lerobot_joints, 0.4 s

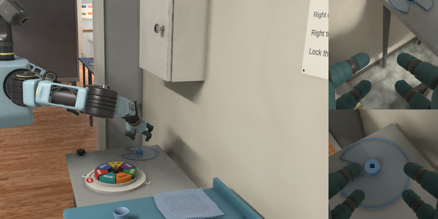R joints 88 56 -107 106 -107 27 -76, 560 -128 965, 50 51 -70, 71 -71 0, 45, tips 19 -31 131, 19 30 131, -19 31 131, -19 -31 131. L joints 28 104 -53 128 127 -20 38, 430 270 1000, 51 -57 -64, -74 -67 0, 29, tips 19 23 131, 19 -23 131, -19 -22 131, -19 22 131. Torso joints 742. Base. Camera -174 -1473 1490, 52 82 -26, 85 -53 3
{"right_j1.pos": 87.9, "right_j2.pos": 56.0, "right_j3.pos": -107.2, "right_j4.pos": 106.3, "right_j5.pos": -106.9, "right_j6.pos": 27.0, "right_j7.pos": -76.1, "right_grip.pos": 41, "right_thumb_x.pos": 18.6, "right_thumb_y.pos": -31.1, "right_thumb_z.pos": 130.7, "right_index_x.pos": 18.6, "right_index_y.pos": 30.5, "right_index_z.pos": 130.6, "right_middle_x.pos": -18.6, "right_middle_y.pos": 31.2, "right_middle_z.pos": 130.6, "right_ring_x.pos": -18.6, "right_ring_y.pos": -30.9, "right_ring_z.pos": 131.3, "left_j1.pos": 28.2, "left_j2.pos": 103.9, "left_j3.pos": -52.5, "left_j4.pos": 128.4, "left_j5.pos": 127.3, "left_j6.pos": -20.2, "left_j7.pos": 38.2, "left_grip.pos": 26, "left_thumb_x.pos": 18.6, "left_thumb_y.pos": 22.7, "left_thumb_z.pos": 130.9, "left_index_x.pos": 18.6, "left_index_y.pos": -22.7, "left_index_z.pos": 130.8, "left_middle_x.pos": -18.6, "left_middle_y.pos": -22.1, "left_middle_z.pos": 130.7, "left_ring_x.pos": -18.6, "left_ring_y.pos": 22.3, "left_ring_z.pos": 130.9, "t1.pos": 742.2, "forward.pos": 0.0, "left.pos": 0.0, "turn_left.pos": 0.0}

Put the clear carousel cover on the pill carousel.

{"right_j1.pos": 83.2, "right_j2.pos": 38.9, "right_j3.pos": -106.9, "right_j4.pos": 89.1, "right_j5.pos": -96.1, "right_j6.pos": 23.4, "right_j7.pos": -88.6, "right_grip.pos": 41, "right_thumb_x.pos": 18.6, "right_thumb_y.pos": -31.4, "right_thumb_z.pos": 130.8, "right_index_x.pos": 18.6, "right_index_y.pos": 30.8, "right_index_z.pos": 130.6, "right_middle_x.pos": -18.6, "right_middle_y.pos": 31.5, "right_middle_z.pos": 130.6, "right_ring_x.pos": -18.6, "right_ring_y.pos": -31.1, "right_ring_z.pos": 131.3, "left_j1.pos": 28.5, "left_j2.pos": 104.2, "left_j3.pos": -52.6, "left_j4.pos": 128.6, "left_j5.pos": 127.7, "left_j6.pos": -20.2, "left_j7.pos": 38.1, "left_grip.pos": 26, "left_thumb_x.pos": 18.6, "left_thumb_y.pos": 22.7, "left_thumb_z.pos": 130.8, "left_index_x.pos": 18.6, "left_index_y.pos": -22.8, "left_index_z.pos": 130.7, "left_middle_x.pos": -18.6, "left_middle_y.pos": -22.1, "left_middle_z.pos": 130.5, "left_ring_x.pos": -18.6, "left_ring_y.pos": 22.2, "left_ring_z.pos": 130.3, "t1.pos": 740.7, "forward.pos": 0.1, "left.pos": -0.1, "turn_left.pos": 0.0}
